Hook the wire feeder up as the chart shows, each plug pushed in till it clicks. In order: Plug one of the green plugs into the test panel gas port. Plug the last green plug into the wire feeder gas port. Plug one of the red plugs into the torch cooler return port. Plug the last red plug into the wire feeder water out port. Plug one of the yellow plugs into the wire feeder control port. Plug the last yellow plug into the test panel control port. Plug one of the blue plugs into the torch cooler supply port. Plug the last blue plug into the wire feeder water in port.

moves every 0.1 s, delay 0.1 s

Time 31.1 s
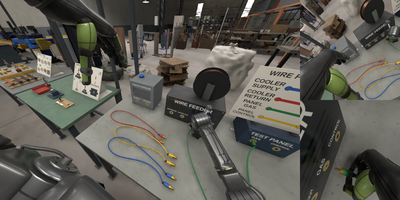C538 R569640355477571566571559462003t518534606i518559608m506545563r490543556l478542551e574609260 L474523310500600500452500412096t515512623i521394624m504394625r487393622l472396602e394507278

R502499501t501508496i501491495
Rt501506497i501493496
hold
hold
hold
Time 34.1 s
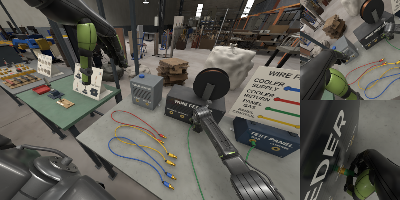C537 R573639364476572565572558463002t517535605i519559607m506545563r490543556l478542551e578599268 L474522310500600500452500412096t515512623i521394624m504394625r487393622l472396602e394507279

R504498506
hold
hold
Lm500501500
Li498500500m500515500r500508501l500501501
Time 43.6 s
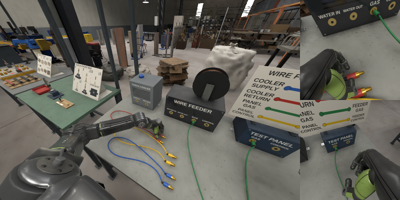C537 R613588277472587541594518528012t517527606i517567608m506543574r490540566l479539560e623563178 L518647347535588466452486413012t517472607i518434608m506457574r490460566l479461560e418600314

L502501505
L503500506503500499500
L502501506504500498500
L501502503506500496500
L500503501507500496500
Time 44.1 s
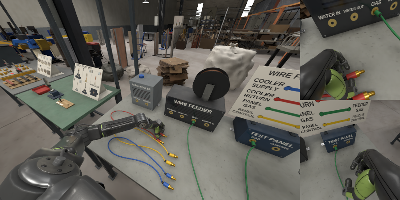C537 R613588277472587541594517528012t517527606i517567608m506543574r490540566l479539560e623563179 L520648350537588470452490413012t518472607i518434608m506457574r490460566l479461560e419602314

L499501499505500497500
hold
L499500500
hold
hold
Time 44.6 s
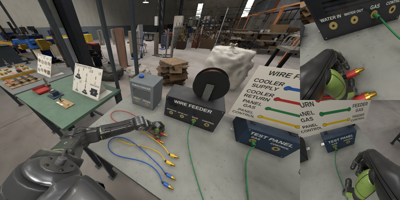C537 R613588277472587541594517528012t517527606i517567608m506543574r490540566l479539560e623563179 L520649350540588476452498412012t518472607i518434608m506457574r490460566l479461560e418603312

Ll500501500
hold
Lr499500500l501500500
Lt500495500i500505500
hold
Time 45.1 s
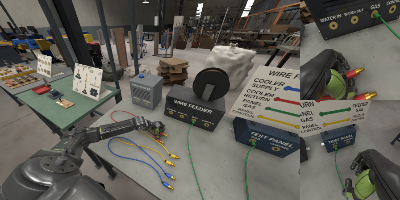C537 R613588277472587541594517528012t517527606i517567608m506543574r490540566l479539560e623563179 L520649350540588476452498412012t517472607i518434608m506457574r490460566l479461560e418603312

Li500505500
Lt500503500i501505500
Li501505500
Lt500497498i500504498m500500499r500500499l500500499
Lt501488495i501509495m500500497r500500497l500500498
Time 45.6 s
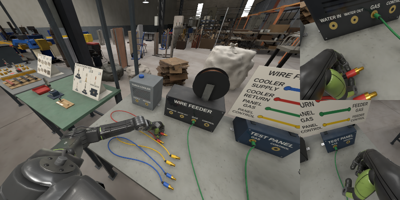C537 R613588277472587541594517528012t517527606i517567608m506543574r490540566l479539560e623563179 L520649350540588476452498412007t517471607i519441608m506457574r490460566l479461560e418603312

Lt502483492i503513492l500500497
L499497499t501487495i502510495m500500497r500500497
L498490500500499500500t500492497i501507497m500500497r500500497l501499497
L495482504500496499500m500500497r500500497
L489476508499490499500t501492496m500500497r500500497l501499498
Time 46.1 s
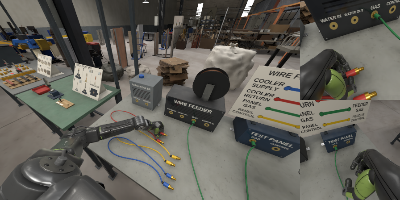C537 R613588277472587541594517528012t517527606i517567608m506543574r490540566l479539560e623563179 L520648350540588476452498412003t518467606i518442608m506457570r490460562l479461556e417602312

L484474512498484499500m500500497r500499497l500500498
L480477516497482499500
L477481518497482499500t501492496i502509496m500500497r500499497l500500498e490491500
L476485520498482499500l500499498e490491500
L476488521498482499500m500499498r500499498
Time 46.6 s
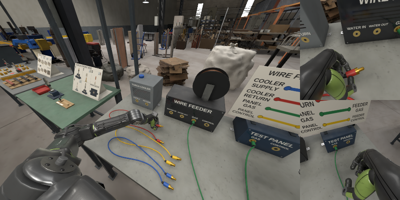C537 R613588277472587541594517528012t517527606i517567608m506543574r490540566l479539560e623563179 L511636358547587485478495403003t518467606i518442608m506457566r490459558l478460553e412599312

L477491521498482500500m500499498r500499499l500499499
L477493520498482500500r500499499
L478495520498482499500
L479496520498481499500
L480498520498481500500
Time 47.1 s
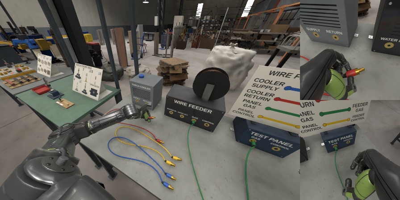C537 R613588277472587541594517528012t517527606i517567608m506543574r490540566l479539560e623563179 L499631371552586499513491401003t517467606i519441609m506456563r490458556l478458551e409597311

L482499519498482500500
L484500518498482499500
L485501518498482499500
L486503518497482500500e512503506
L488503517498482500500
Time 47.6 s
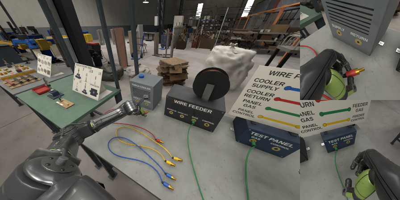C537 R613588277472587541594517528012t517527606i517567608m506543574r490540566l479539560e623563179 L490631382551585513546486412003t517467606i519441609m506456563r490458556l478458551e413599312

L491504516498482499500
L493505515498481499500
L495505515498481500500
L498506515498482500500
L501506515498482499500
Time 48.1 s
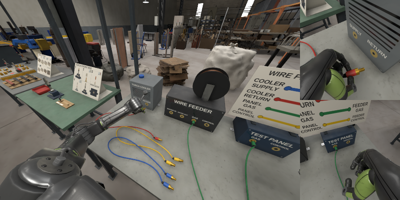C537 R613588277472587541594517528012t517527606i517567608m506543574r490540566l479539560e623563178 L485635392545585526573481435003t517467606i519441609m506456563r490458556l478458551e423603315

L503505515499484499500
L505504516499490500500
L506502514
L503500508t501492496m500499500r500499500
hold
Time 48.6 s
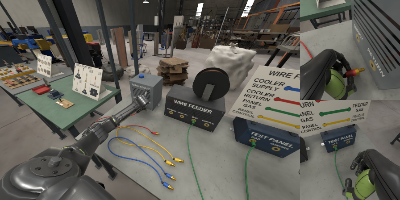C538 R613588277472587541594517528012t517527606i517567608m506543574r490540566l479539560e623562178 L487638401539586533586479453003t517467606i519441609m506456563r490458556l478458551e436604320

L499499499501500500500
hold
hold
hold
hold
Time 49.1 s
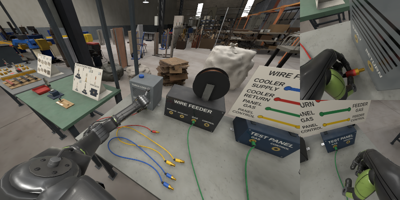C537 R613588277472587541594517528012t517527606i517567608m506543574r490540566l479539560e623562178 L487638402539586533586479453004t517466606i519441609m506455563r490457556l478458551e437604320

hold
L499499500
L500499503500499500500
L502498506499497501500
L503499507499497501500
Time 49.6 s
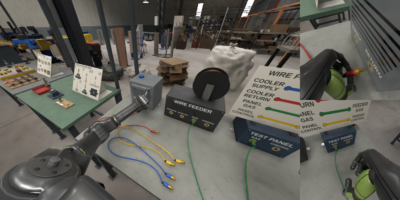C537 R613588277472587541594517528012t517527606i517567608m506543574r490540566l479539560e623562178 L487638402539586533586479454004t517466606i519441609m506455563r490457556l478458551e437604320

L504499507499497500500
L503499506e508495506
L502498505
L501498505
L502497505
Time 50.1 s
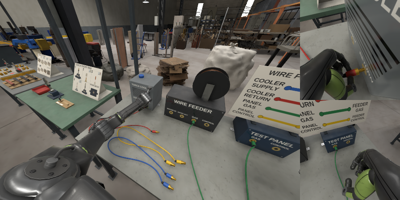C538 R613588277472587541594518528012t517527606i517567608m506543574r490540566l479539560e623562178 L489638406537587534588479458004t517466606i519441609m506455563r490457556l478458551e442601323

L502497503
Lt502491496i501511494
Lt503489495i502513493
Lt503487494i503514492
Lt503486493i502516491
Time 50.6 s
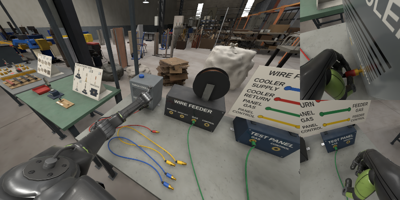C537 R613588277472587541594517528012t517527606i517567608m506543574r490540566l479539560e623563179 L490637408537587533588479458003t516466606i519441609m506455563r490457556l478458551e444601324

Lt503484491i502517489
Lt504483491
L501498501
L504498504
L507498507
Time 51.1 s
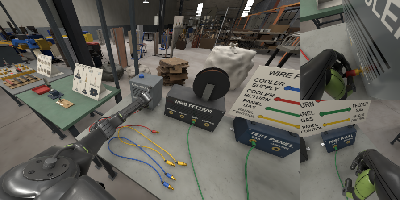C537 R613588277472587541594517528012t517527606i517567608m506543574r490540566l479539560e623563179 L490637408537587533588479458003t516466606i519442609m506455563r490457556l478458551e444601324

L507498508
L507498509
hold
L505498506
hold
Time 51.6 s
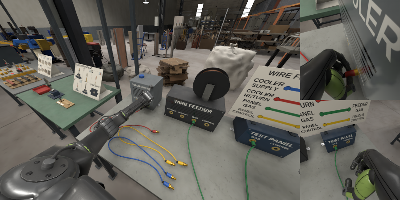C537 R613588277472587541594517528012t517527606i517567608m506543574r490540566l479539560e624563179 L491638411536587533588479458003t515466605i519442608m506455563r490457556l478458551e448600326

hold
hold
hold
L505498505
hold
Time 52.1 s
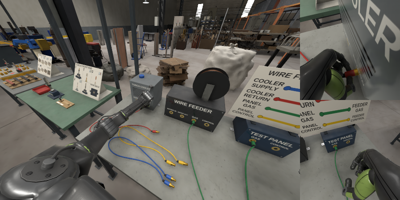C537 R613588277472587541594517528012t517527606i517567608m506543574r490540566l479539560e624563179 L491638411536587534588479458003t515466605i519442608m506455563r490457556l478458551e448600326

hold
hold
hold
hold
hold
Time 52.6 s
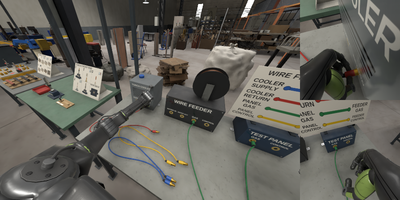C537 R613588277472587541594517528012t517527606i517567608m506543574r490540566l479539560e624563179 L491638411536587534589479458003t515466605i519442608m506455563r490457556l478458551e448600326

hold
hold
hold
hold
hold
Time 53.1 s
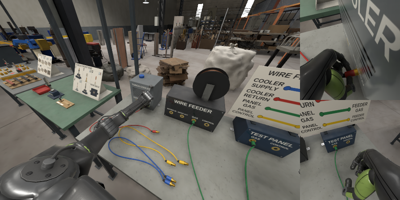C537 R613588277472587541594517528012t517527606i517567608m506543574r490540566l479539560e624563179 L491638411536587534589479458003t515466605i519442608m506455563r490457556l478458551e448600326

hold
hold
hold
hold
hold
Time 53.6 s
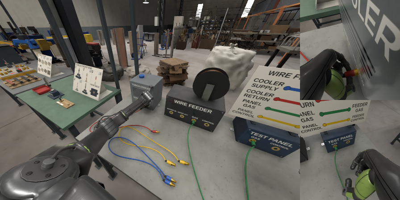C537 R613588277472587541594517528012t517527606i517567608m506543574r490540566l479539560e624563179 L491638411536587534589479458003t515466605i519442608m506455563r490457556l478458551e448600326

hold
hold
hold
hold
hold
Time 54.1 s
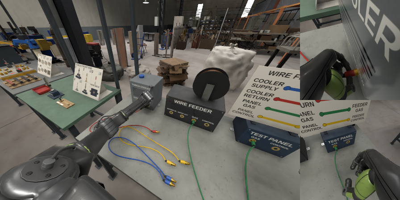C537 R613588277472587541594517528012t517527606i517567608m506543574r490540566l479539560e624563179 L491638411536587534589479458003t515466605i519442608m506455563r490457556l478458551e448600326

hold
hold
hold
hold
hold
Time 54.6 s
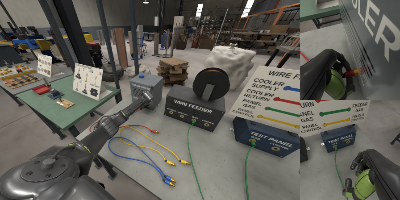C537 R613588277472587541594517528012t517527606i517567608m506543574r490540566l479539560e624563179 L491638411536587534589479458003t515466605i519442608m506455563r490457556l478458551e448600326

hold
hold
hold
hold
hold
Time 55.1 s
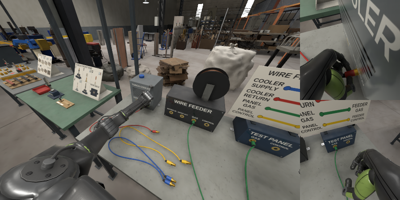C537 R613588277472587541594517528012t517527606i517567608m506543574r490540566l479539560e624563179 L491638411536587534589479458003t515466605i519442608m506455563r490457556l478458551e448600326

hold
hold
hold
hold
hold
